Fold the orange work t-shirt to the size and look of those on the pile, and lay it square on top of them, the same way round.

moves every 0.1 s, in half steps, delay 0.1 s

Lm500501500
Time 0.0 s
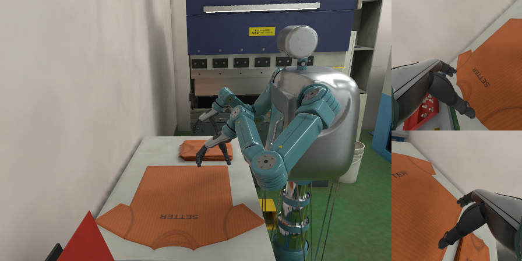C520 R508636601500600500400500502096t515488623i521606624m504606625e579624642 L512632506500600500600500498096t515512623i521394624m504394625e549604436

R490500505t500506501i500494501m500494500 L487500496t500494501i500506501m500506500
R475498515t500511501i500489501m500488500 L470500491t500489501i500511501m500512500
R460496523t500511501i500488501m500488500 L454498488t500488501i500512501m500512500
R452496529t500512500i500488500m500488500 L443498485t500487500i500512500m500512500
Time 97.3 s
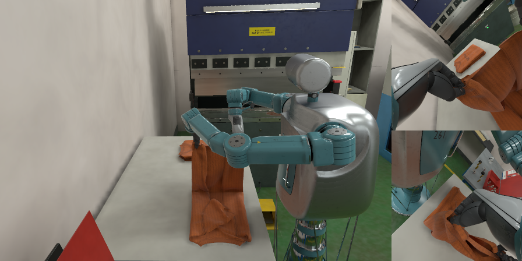C520 R544634558502597524495524403000t514542625i517556625m504554625e568595635 L495634560499598518501518402000t516465624i522454624m507453625e531602469

hold
hold
hold
hold
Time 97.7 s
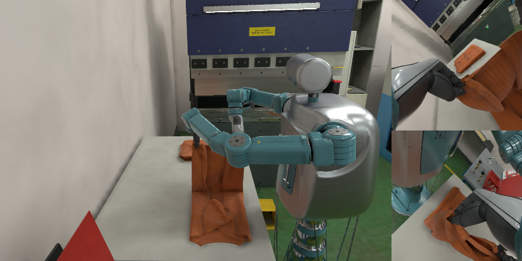C520 R544634558502597524495524403000t514542625i517556625m504554625e568595635 L495634560499598517501517402000t516465624i522454624m507453625e531602469

hold
hold
hold
hold
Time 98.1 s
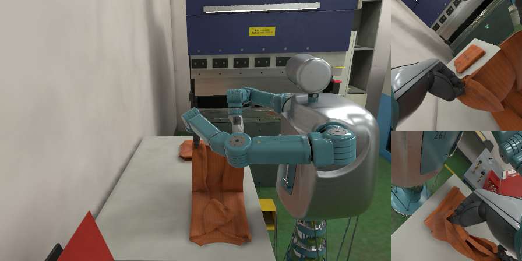C520 R544634558502597524495524403000t514542625i517556625m504554625e568595635 L495634560499598517501518402000t516465624i522454624m507453625e531602469

hold
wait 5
R501504487503500500500 L498504487e496498483
R499508475 L499508475501498499500e492500465
R497512465503500500500 L497512465e493512458
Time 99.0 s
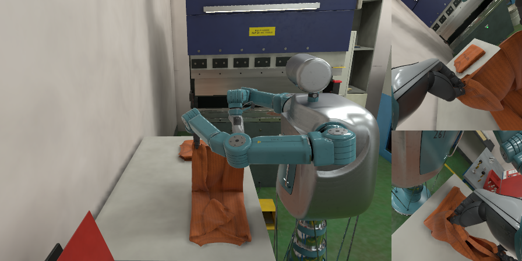C520 R544635556502597525495525403000t514542625i517556625m504554625e565595633 L495635557499598518501518402000t516465624i522454624m507453625e531602466

R497514462503500500500 L498514460501500499500
R500514459504500501500 L497514459503500500500
R500516456504500501500 L497516456503500500500
R500518453503500500500 L498520452503500500500
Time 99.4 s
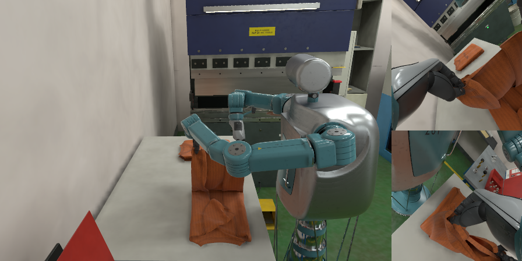C520 R543638546501596528495528404000t514542625i517556625m504554625e556597626 L494638547499598520502520402000t516465624i522454624m507453625e530606456

R498522452504500498500 L497522451
R498524452 L497524451503500500500
R498526449504500501500 L497526451504502498500
R499528448504500501500 L496528448
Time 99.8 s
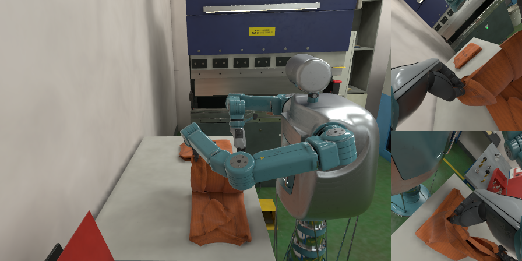C520 R543644535502595531495531405000t514542625i517556625m504554625e546599615 L494644537500597522501522403000t516465624i522454624m507453625e531612446

R499530448506500500500 L496530448503500500500
R498532449 L496532448503500500500
R496532448504500501500 L496532448503500500500e515518454
R498534449506500500500 L496534448503500500500
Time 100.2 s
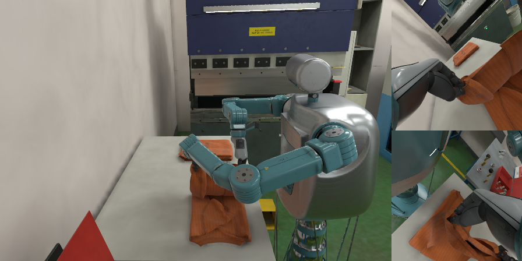C520 R543650525502594534495534406000t514541625i517556625m504554625e539603603 L493650527499597524501524403000t516465624i522454624m507453625e534617436

R499538448506500500500 L498538449504500498500
R498542449506500500500 L498542449
R499542450506500500500 L497544451501500499500
R498542452504500501500e488514445 L497544453503500500500
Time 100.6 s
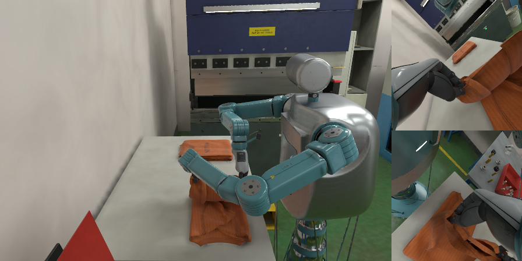C520 R543658515503592539495539408000t514541625i517556625m504554625e535607590 L493658516500596526501526404000t516465624i522454624m507453625e538622428

R497546453504500501500 L497546453
R498546455506500500500 L498546455503500500500
R500546456 L497544456
R500544459503500500500 L497544459
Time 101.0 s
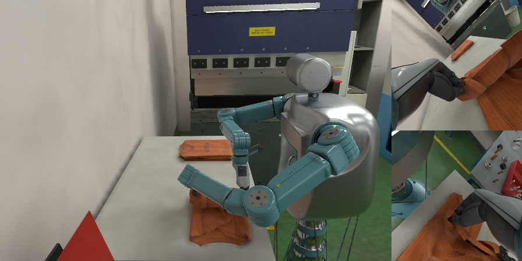C520 R542668505503591542495543410000t514541625i517556625m504554625e534611578 L492668506500596528501528404000t516465624i522454624m507453625e543627423

R499544463504500501500 L499544463501500501500
R499540463 L497542465
R500540465503500500500 L497540465503500500500
R499538469 L499540469
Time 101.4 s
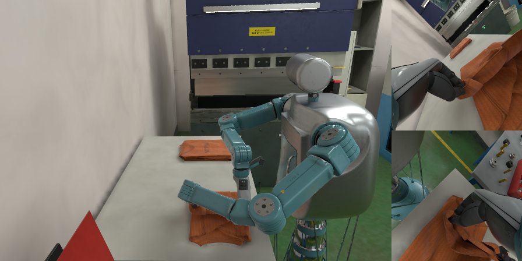C520 R542677497503589545495545411000t514541625i517556625m504554625e535616568 L492677498500595530501530405000t516465624i522454624m507453625e547631420

R499538472501500501500 L499538472e508508494
R499534475501500501500e512526470 L498534476
R500532476e517536472 L498532476
R498530479e520542478 L499530477
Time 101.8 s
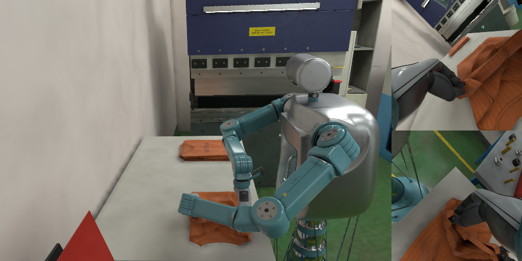C520 R542685491503588546495547412000t514541625i517556625m504554625e538622561 L492685493500595530501530405000t516465624i522454624m507453625e548633420

R499526483501500501500e520538481 L498524482
R501516490e514522488 L498514490
Re504506496
hold
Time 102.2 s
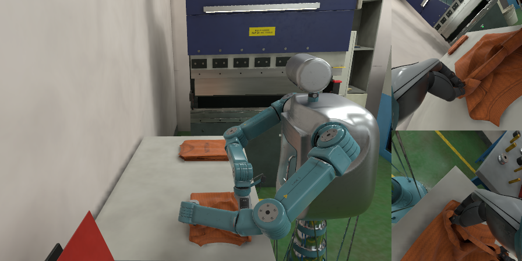C520 R542689489502588547495547412000t514541625i517556625m504554625e541627559 L491688490500595530501530405000t516465624i522454624m507453625e549634420

hold
L500500500
L500500500503500500500
L501502499
R500502494 L500504494500500500500
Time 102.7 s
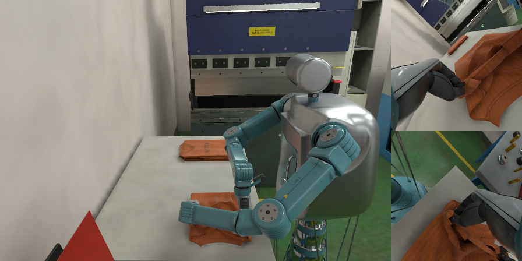C520 R542689489502588547495547412000t514541625i517556625m504554625e541627559 L491688490500595531501531405000t516465624i522454624m507453625e549635420

R500506489e509514487 L498508487
R502510483e515522484 L498510482
R502512480e515520481 L499514480
R501512479 L499516480
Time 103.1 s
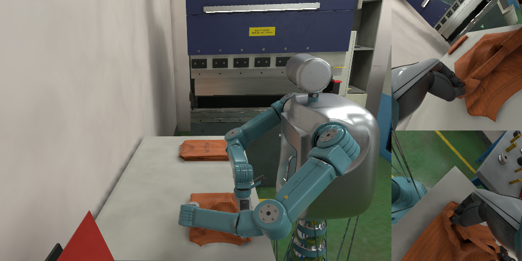C520 R542690486503588547495547412000t514541625i517556625m504554625e543631556 L491690487500595531501531405000t516465624i522454624m507453625e550635419

R501516482 L499516480
R501516482 L498516482
R502516483 L499518483
R502514486 L499518486
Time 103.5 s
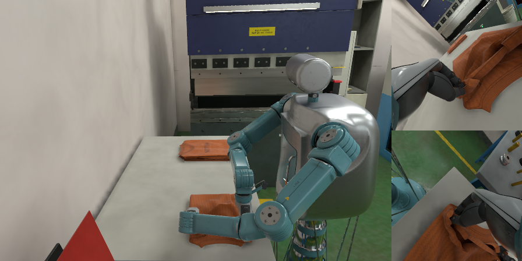C520 R542694482502588547495547412000t514541625i517556625m504554625e545632551 L491694483500595531501531405000t516465624i522454624m507453625e551636419

R501512490 L500514489
R500506494
L499502499
hold
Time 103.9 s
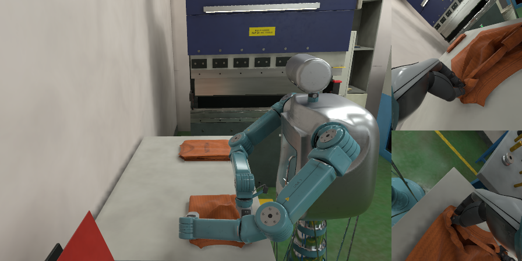C520 R542695480502588547495547412000t514541625i517556625m504554625e546632550 L491696481500595531501531405000t516465624i522454624m507453625e551637420

hold
hold
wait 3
Rt505527487i503483492m501493496 Lt502475490i497514493m498508495
Rt503508495i503496497m500503499 Lt501490496i499498499m498494499
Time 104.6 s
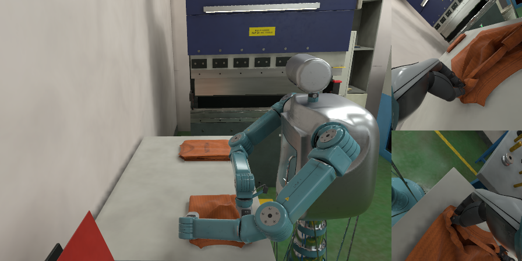C520 R542695480502588547495547412000t515541625i520556625m504554625e546632550 L491696481500595531501531405000t515465624i522453624m504454625e551637420

Rt501486500i503512500m500516500 Lt500508500i501479502m499481501
Rt500478500i501518501m500513500 Lt500515500i500475501m500477501
Rt500476501i501519501m500516501 Lt500519501i499479500m500483500
Rt500487500i500510500m500509500 Lt500511501i499488500m500488500
